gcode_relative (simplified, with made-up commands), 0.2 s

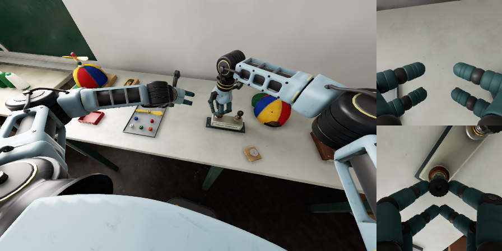R 537 10 111, 0 0 -100, -72 -70 0, 21, tips 19 -19 131, 19 18 131, -19 7 127, -19 -7 127. L 563 188 135, 76 -8 -65, -10 -100 0, 30, tips 19 23 109, 19 -23 109, -19 -23 109, -19 23 109. Base. Head 17 54. Camera 124 24 544, 55 17 -81, 30 -96 0

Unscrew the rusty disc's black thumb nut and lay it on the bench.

T1 G91 G1 X-3.1 Y-8.4 Z0.1 A0.0 B0.0 C25.3 S6.2
T2 G91 G1 X0.0 Y0.0 Z0.0 A0.0 B0.0 C0.0 S30.0
